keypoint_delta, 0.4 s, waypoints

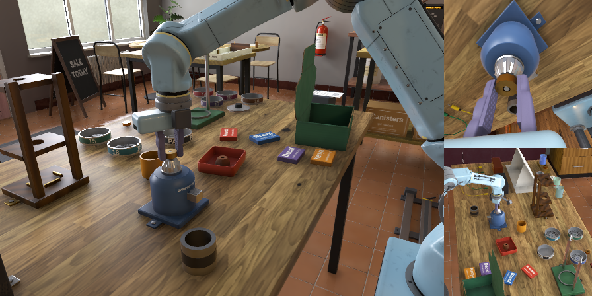R -94 267 622, -1 100 -1, 86 1 51, 25. Camera 401, 0 39 92, 100 1 0

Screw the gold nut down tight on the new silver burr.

R501501491503501532498500467
